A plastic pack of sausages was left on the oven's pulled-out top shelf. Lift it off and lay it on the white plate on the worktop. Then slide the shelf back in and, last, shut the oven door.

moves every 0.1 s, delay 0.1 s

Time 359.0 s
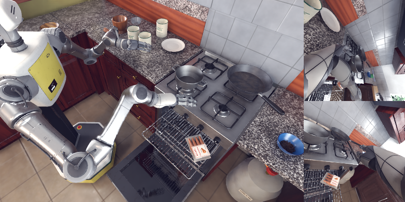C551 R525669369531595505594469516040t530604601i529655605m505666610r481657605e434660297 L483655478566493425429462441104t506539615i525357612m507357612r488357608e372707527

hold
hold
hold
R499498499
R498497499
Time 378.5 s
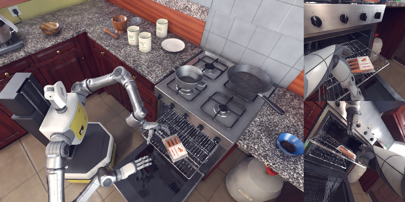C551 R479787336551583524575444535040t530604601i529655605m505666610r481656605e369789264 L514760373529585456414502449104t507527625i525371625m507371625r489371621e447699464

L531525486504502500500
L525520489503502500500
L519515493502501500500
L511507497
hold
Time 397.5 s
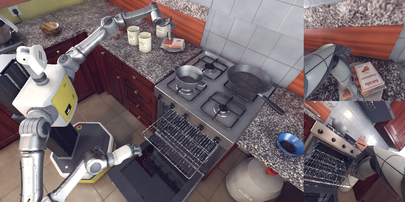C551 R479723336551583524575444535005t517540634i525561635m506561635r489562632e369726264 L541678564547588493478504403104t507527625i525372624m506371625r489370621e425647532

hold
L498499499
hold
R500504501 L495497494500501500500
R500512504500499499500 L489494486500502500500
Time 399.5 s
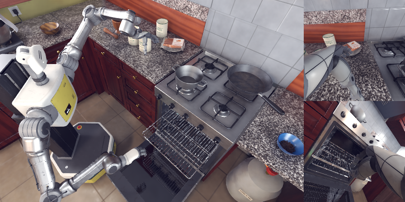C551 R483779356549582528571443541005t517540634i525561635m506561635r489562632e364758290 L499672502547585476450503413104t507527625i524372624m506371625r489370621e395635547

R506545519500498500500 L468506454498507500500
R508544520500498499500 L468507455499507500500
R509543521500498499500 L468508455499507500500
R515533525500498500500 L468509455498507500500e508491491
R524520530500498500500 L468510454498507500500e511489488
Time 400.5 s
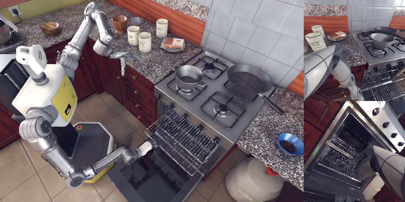C551 R504806384548582533568442546004t517540634i525561635m506558634r489562632e384769316 L468681457542582462432501427104t507527625i524372624m506371625r489370621e402627538

R535498534m501504502 L482507475499504501500
R535497535m501504501 L488505484
R535497536m501504501 L494501493
R535498535
R535498535m500504502
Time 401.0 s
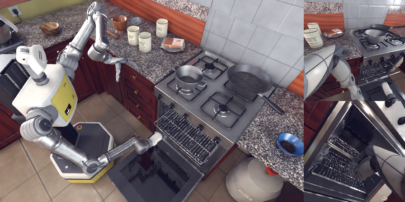C551 R522806403547582533567442547005t517540634i525561635m507561635r489562632e403766334 L462684448540582460429500429104t507527625i524372624m506371625r489370621e409624532

R533497533
R529497530
R525498525m500503501
R521498521
R517498516
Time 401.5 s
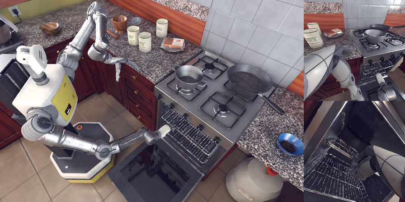C551 R538806418547582533567442547006t517540634i525561635m507562636r489562632e420756353 L462684448540582460429500430104t507527625i524372624m506371625r489370621e409624532

R513498512m500502500
R507498507
Rm500501500
R500499501m500505502
hold
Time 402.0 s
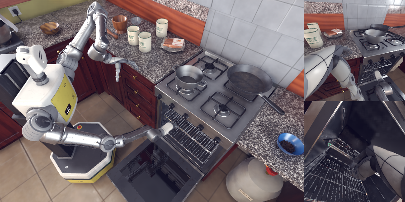C551 R543805423547582533567442546004t517540634i525561635m506559634r489562632e427749362 L461684448540582460429500430104t507527625i524372624m506371625r489370621e409624532

R499499500499500500500m500506503 L499500499
Rm501508503
hold
Rm501508503
hold
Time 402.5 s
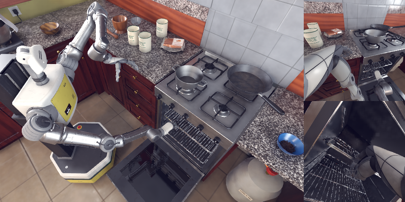C551 R543805422548582533567442547004t517540634i525561635m507559634r489562632e427750363 L461684448540582460429500430104t507527625i524372624m506371625r489370621e409624532

R499499501m500509503
Rm500509503 L500499498
hold
Rm500510504
hold
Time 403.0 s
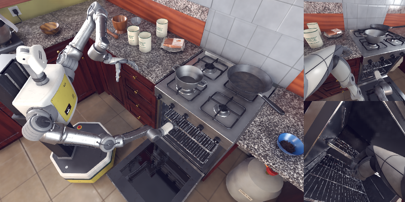C551 R543805422548582533567442547004t517540634i525561635m506559635r489562632e427750363 L462684448540582460429500430104t507527625i524372624m506371625r489370621e409624531

hold
Rm501511503 L501498499500500499500
R498499501500500501500 L501497499
R491499494
R482499486500499501500
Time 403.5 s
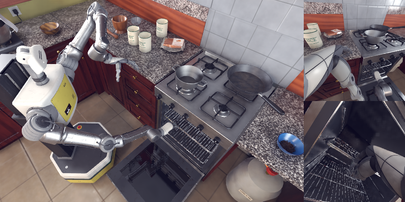C551 R542806422548582532567442546005t517540634i525561635m506562635r489562632e426750363 L462684448541582460429500430104t507527625i524372624m506371625r489370621e409624531

R472500474m500506502 L499499499
R464501467m500494499
R459503463501499500500m499492498
R458504463m500492497 L499499499
R457505462500498500500
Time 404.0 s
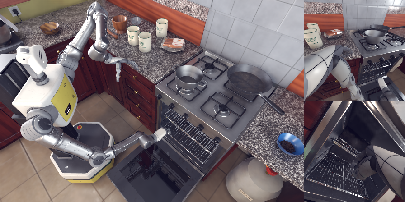C551 R526806408547582533567443547007t517540634i525561635m507564637r489562632e412763344 L462684448541582459429500430104t507527625i524372624m506371625r489370621e409624532

R456506462
R456506462
R456507462
R456507462501499500500
R456508463
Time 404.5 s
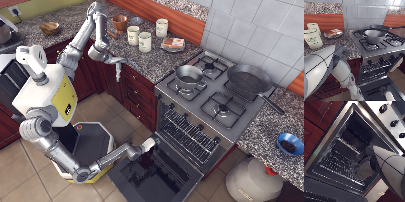C551 R505809389547582533566443548005t517540634i525561635m507562635r489562632e391769322 L462684448541582459429500430104t507527625i524372624m506371625r489370621e409624532

R456508463
R456508463500499501500
R456508463500498501500
R456508464
R455509464
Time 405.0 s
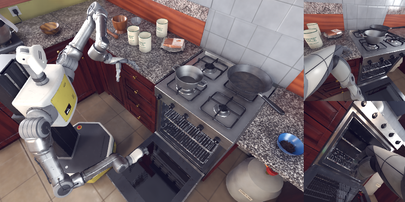C551 R483813370546582534566443549005t517540634i525561635m507562635r489562632e371767304 L462684448541582460429500430104t507527625i524372624m506371625r489370621e409624532

R455509464500499500500
R456509464
R456509464
R456510464501499500500
R456510464
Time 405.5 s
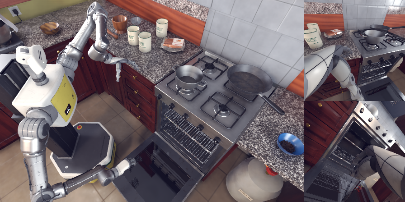C551 R461818352545582534565443550005t517540634i525561635m507562635r489562632e351759290 L462684448541582460429501430104t507527625i524372624m506371625r489370621e409624532

R456511465500499500500
R457512465
R457513465500499500500
R457514465
R457515466500499500500
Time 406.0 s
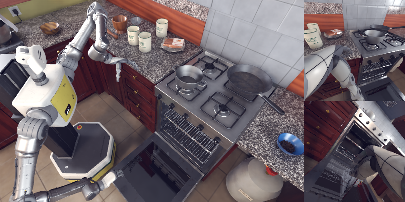C551 R439824333545582535565443551005t517540634i525561635m507562635r489562632e337747280 L462684448541582460429501430104t507527625i524372624m506371625r489370621e409624532

R458517467
R459520467500499500500
R460523468
R464529471
R469536476500499501500
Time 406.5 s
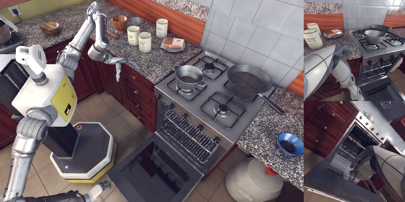C551 R418834316545582536564442551005t517540634i525561635m507562635r489562632e329740276 L462684447541582460429501430104t507527625i524372624m506371625r489370621e409624532

R482545486
R494551497
R503549504499499500500
R506543506
R508534508
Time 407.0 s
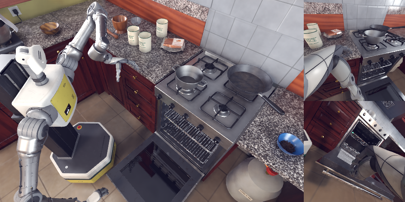C551 R412858312545581537563442552005t517540634i525561635m507562635r489562632e338753286 L462684447541582460429501430104t507527625i524372624m506371625r489370621e409624532

R508525508
R505513505
R502504502
hold
hold
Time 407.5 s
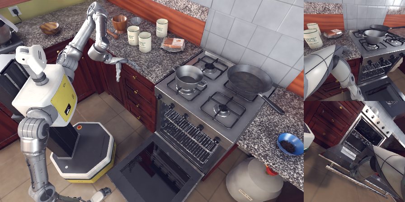C551 R414867314544582537563443552005t517540634i525561635m507562635r489562632e347763296 L462684447541582460429501430104t507527625i524372624m506371625r489370621e409624532

hold
hold
L499499501
R500499501 L499499502
Le497498501
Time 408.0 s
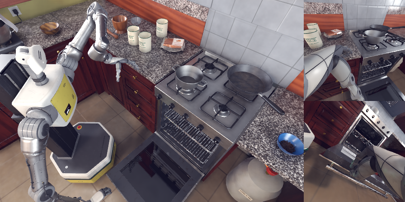C551 R414867314544582537563443552005t517540634i525561635m507562635r489562632e347763295 L462684448541582460429501430104t507527625i524372624m506371625r489370621e409624532

hold
hold
hold
R500501500 L499501501
R500505500e503505499 L499505501e500506500
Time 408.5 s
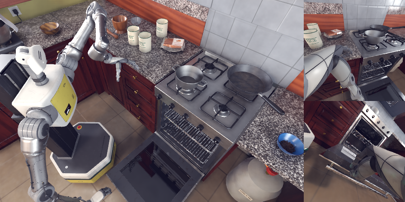C551 R414867314544582537563443552005t517540634i525561635m507562635r489562632e346763295 L462684448541582460429501430104t507527625i524372624m506371625r489370621e408624532

R500511500e502511498 L499511500e500512500
R500517500e500517497 L499517500e500519500
R500521500e501522500 L499522500e500522500
R500526500e504527505 L499527501e502525500
R499527500e505528507 L499528501e503525500
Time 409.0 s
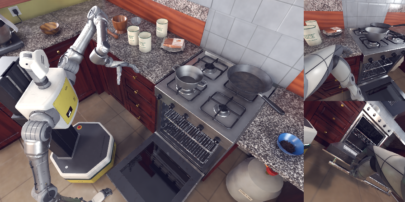C551 R415875314544582537563443552005t517540634i525561635m507562635r489562632e348769295 L462692448541582460429501430104t507527625i524372624m506371625r489370621e408630532

R499525501e503525504 L499524500e501523500
R500522501e501522501 L499521500e500522500
R500521500e500522500 L498520500e500523501
R500521500e500522500 L499521501e500523501
R500521500e501522500 L499522501e500522500
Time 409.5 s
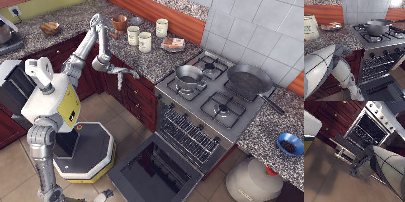C551 R415888314544582537563443552005t517540634i525561635m507562635r489562632e349782297 L462705448541582460429501430104t507527625i524372624m506371625r489370621e409643531

R500520500e500521499 L499521500e499522500
R500520500e499521498 L499520500e499522500
R499521500e500522500 L499521500e500523501
R500521500e500522501 L499521501e500523501
R500521500e500522500 L499521501e500522501
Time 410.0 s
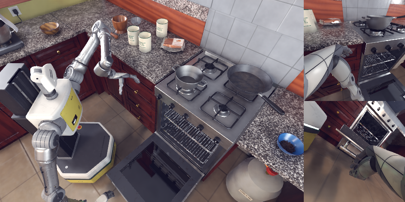C551 R414899314544582537563443552005t517540634i525561635m507562635r489562632e349793297 L462716448541582460429500430104t507527625i524372624m506371625r489370621e409654531

R500521500e500522499 L499521500e499522500
R500522500e500523500 L499522500e500523500
R500520500e498521498 L499520500e499523501
R499516500e495517493 L499516501e497522502
R499509500e495511493 L499509501e497515501
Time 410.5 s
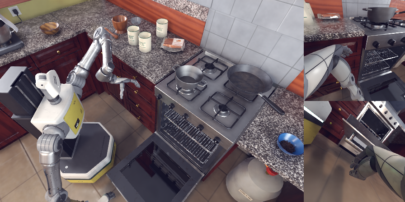C551 R415910314544582537563443552005t517540634i525561635m507562635r489562632e348805297 L462727448541582460429501430104t507527625i524372624m506371625r489370621e409665532

L499504500
hold
hold
L500500501
hold
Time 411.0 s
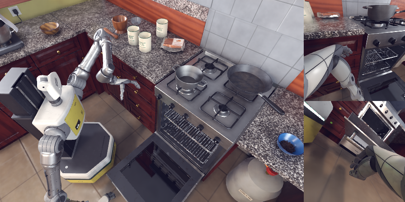C551 R414912314544582537563443552005t517540634i525561635m507562635r489562632e347807295 L462729448541582460429501430104t507527625i524372624m506371625r489370621e408669532

R501501501
R506503506
R511505511
R515507514
R517508516
